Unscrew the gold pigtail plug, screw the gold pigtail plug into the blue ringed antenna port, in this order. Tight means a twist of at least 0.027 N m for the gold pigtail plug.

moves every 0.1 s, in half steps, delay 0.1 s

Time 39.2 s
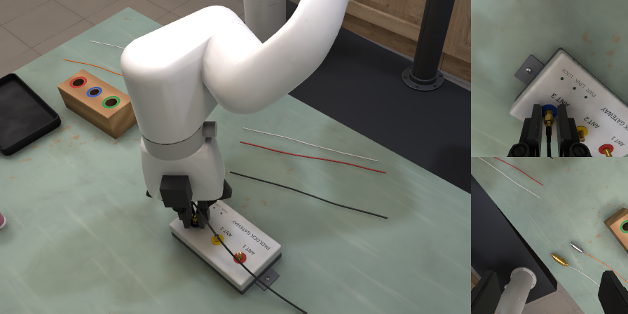C547 R468591431514599490402512486089e493553536 L469648362500600500600500501015e566564400

L499498498500376500500e492512526
L499498498500376500500e490514527
L501500502500380500500e491516528
L500500500500382500500e490516527
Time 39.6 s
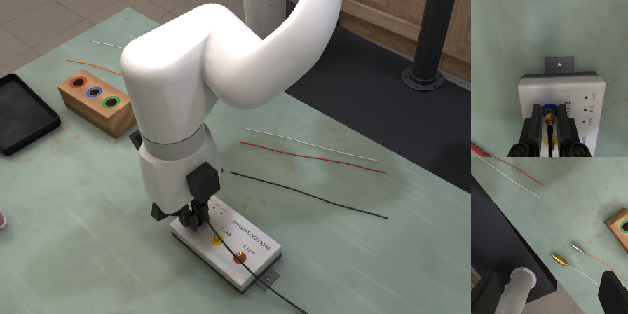C547 R468591431514599490402512486089e493553536 L469648362500600500574500568015e564566405

L500500500500402500500e492514521
L500498500500430500492e493510514
L500500500500482500500
L500500500499534498500
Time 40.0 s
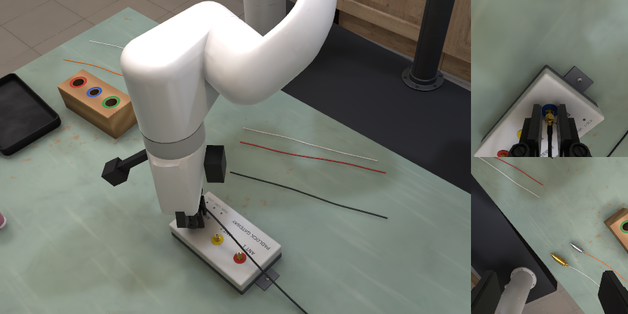C547 R468591431514599490402512486089e493553536 L468648362500600500509500600015e563569410

L500502500500578500500
L500502500500606500500e507486477
L500502500500620500497e509486476
L500502500500622500500e506488475
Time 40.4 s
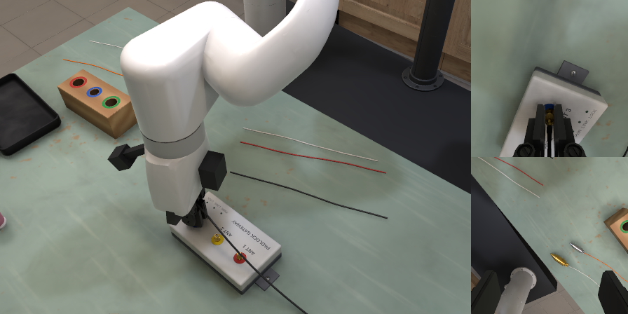C547 R469591431514599490402512486089e493553536 L469648362500600500546500589008e564567407

L500502500502622499500e507486472
L500502500502622499500e507488472
L500502500500622500500e506490475
L500502500500618500500e508490479
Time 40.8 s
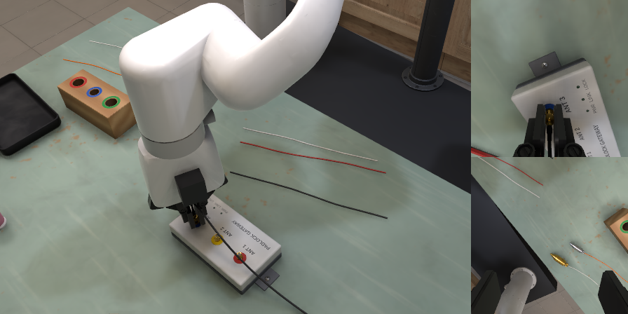C547 R468591431514599489402512486089e493553536 L469648362500600500593500536008e565564402

L500502500500600500500e505494482
L500502500500568500507
L500502500500516500500
L500500500500466500500
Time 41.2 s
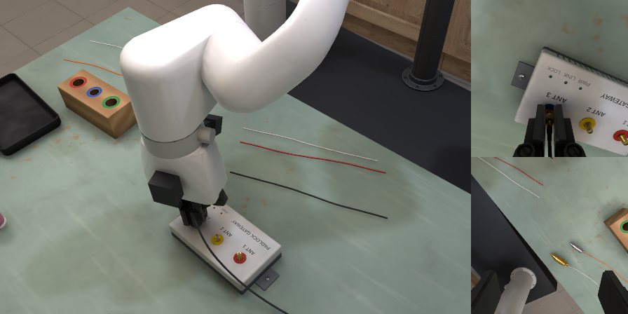C547 R468591431514599490402512486089e493553536 L469648362500600500591500459011e566563398

L499498498500422500500
L500498500500396500500e494508520
L500500500500380500500e493512528
L499500503500378500500e491512528
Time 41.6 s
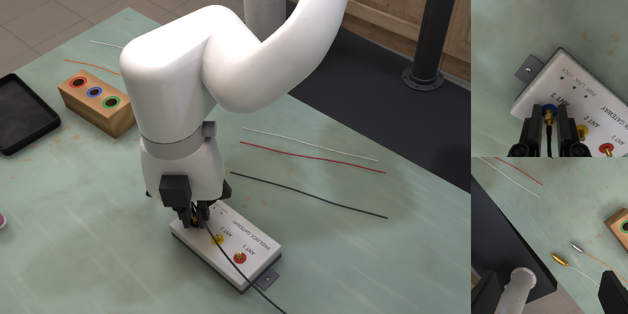C547 R468591431514599490402512486089e493553536 L469648362500600500600500501015e566564400

L499500498500378500500e492512526
L499498498500378500500e492514526
L500500500500378500500e491516528
L501500502500384500500e491516528
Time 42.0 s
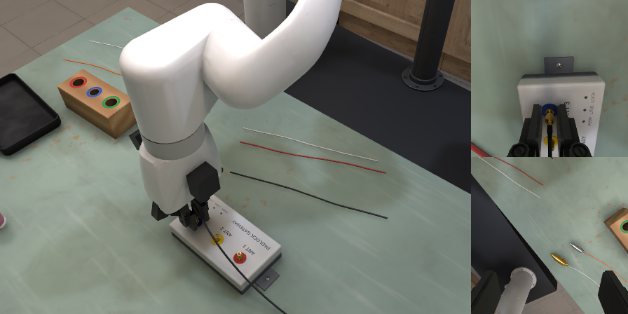C547 R468591431514599490402512486089e493553536 L469648362500600500566500575015e564566405

L500500500500400500500
L499500498500430500492
L500502500500484500500
L500500500500534500500
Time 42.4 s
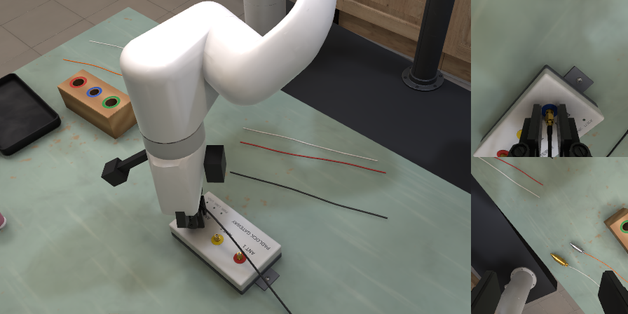C547 R468591431514599490402512486089e493553536 L468648362500600500509500600015e563569410

L502500499500578500500e506490484
L502500499500606500500e508488479
L502500499500618500497e508486474
L502500499500622500500e509484472
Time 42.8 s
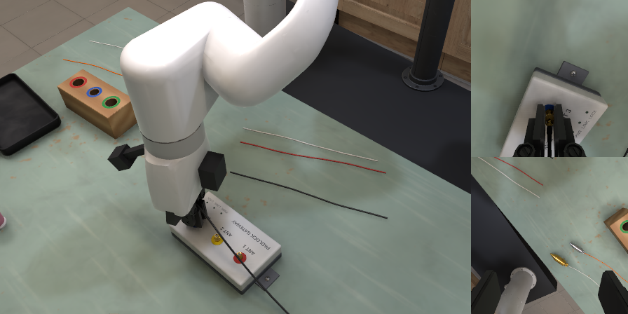C547 R468591431514599490402512486089e493553536 L468648362500600500536500593008e564567407

L502500499500622500500e507486472
L502500499500620500500e507488472
L502500499500622500500e506490475
L499500498500618500500
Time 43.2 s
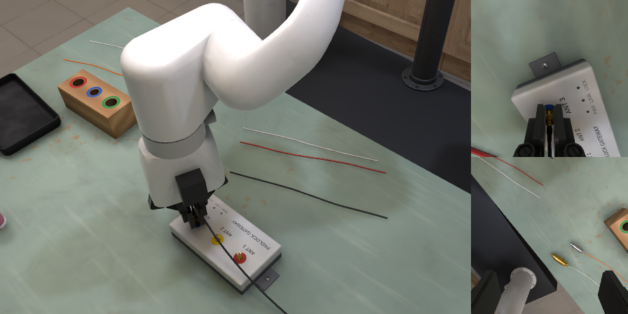C547 R468591431514599489402512486089e493553536 L469648362500600500597500526008e566564402

L499500498500598500500
L499500498500574500500
L499500498500542500500
hold
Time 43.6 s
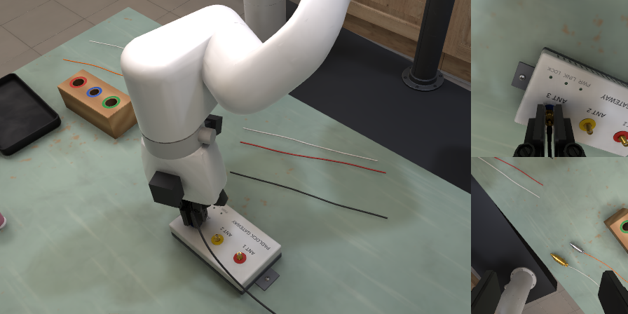C547 R468591431514599490402512486089e493553536 L469648362500600500591500459008e567563398

hold
hold
L499500498500476500507
L499500498500448500500
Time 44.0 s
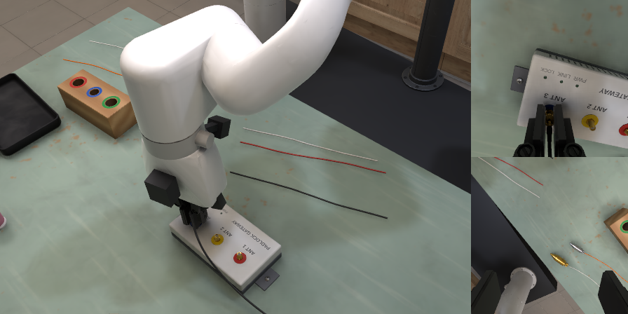C547 R468591431514599490402512486089e493553536 L469648362500600500588500452008e567563397

L501500502500416500500e494508520
L500500504500394500500e493510528
L501500502500382500500e493512528
L499500498500378500500
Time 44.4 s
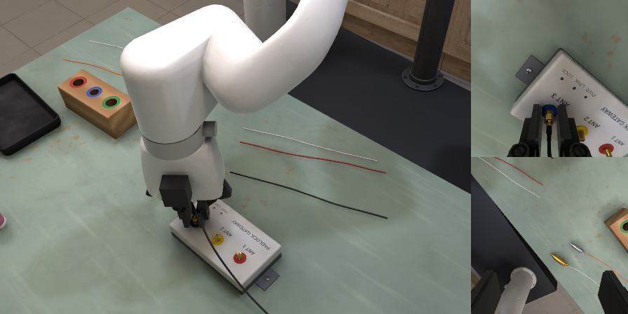C547 R468591431514599490402512486089e493553536 L469648362500600500600500491015e566564401

L498500501500380500500
L498502501499378498500e490516527
L500500500499378498500e489518529
L500500500500382500500e490518531
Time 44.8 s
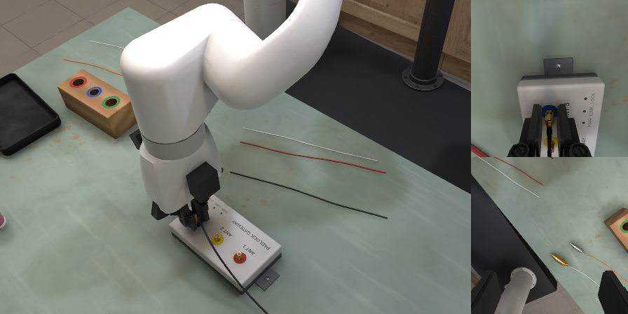C547 R468591431514599490402512486089e493553536 L468648362500600500574500567015e564566405

L500500500500402500500
L502500499500428500492
L500500500500482500500
L500500500500534500500
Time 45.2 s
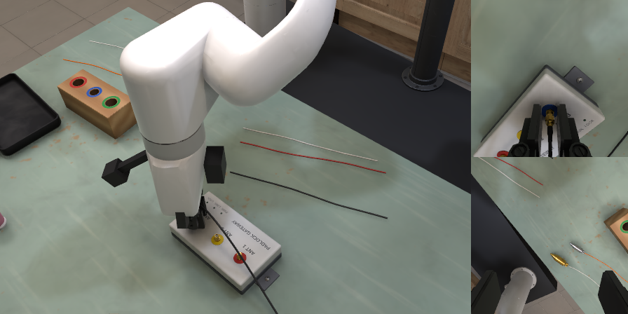C547 R468591431514599490402512486089e493553536 L469648362500600500505500600013e563569410

L500502500500580500500e505490482
L500502500500606500500e506488480
L500502500500618500497e509486476
L500502500500622500500e509486472
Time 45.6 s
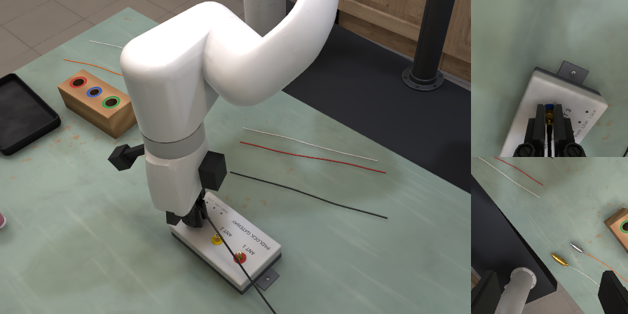C547 R468591431514599490402512486089e493553536 L469648362500600500545500589008e564567407

L500502500500622500500e507486472
L500502500500622500500e508488474
L500502500500622500500e506490475
L500502500500618500500e505492478
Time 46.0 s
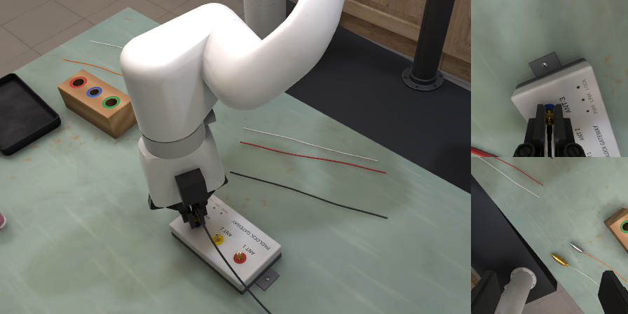C547 R468591431514599489402512486089e493553536 L469648362500600500593500536008e565564402

L500502500502600499500e504494480
L500502500500570500507e501496488
L500502500500516500500
L500500500500466500500
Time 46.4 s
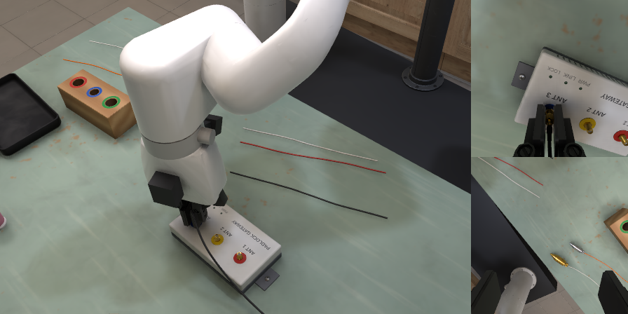C547 R468591431514599490402512486089e493553536 L469648362500600500593500463008e566563398

L499498498500422500500
L500498500500394500500e494508520
L500500500500380500500e492510526
L500500500500378500500e493512528
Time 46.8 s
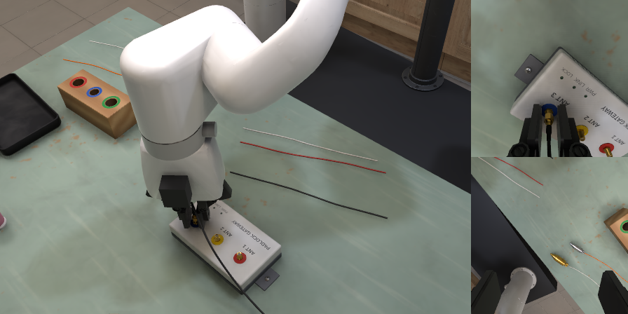C547 R468591431514599490402512486089e493553536 L469648362500600500600500501015e566564400

L499500498500378500500e492512526
L500500500500378500500e490514527
L499500503500380500500e490516527
L500500500500380500500e490516527
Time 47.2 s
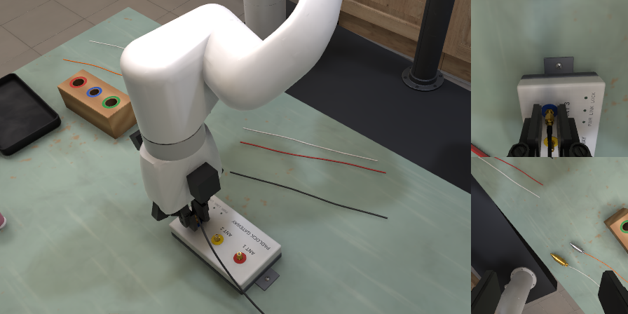C547 R468591431514599490402512486089e493553536 L469648362500600500567500575015e564566405

L500500500500402500500e492514521
L500500500500430500492
L500500500500482500500
L500500500500532500500
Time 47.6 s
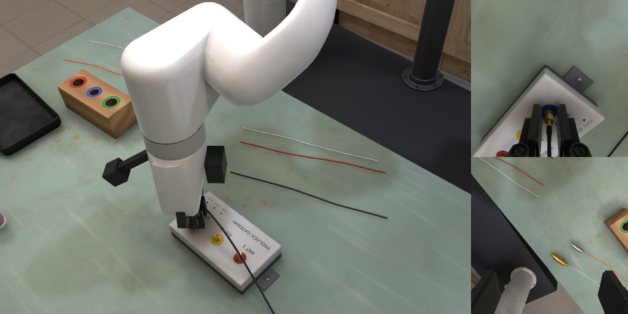C547 R468591431514599490402512486089e493553536 L469648362500600500505500600013e563569410

L500500500499580498500
L500500500500606500500e505488478
L500500500500618500497e507488477
L500500500502620499504e508486474
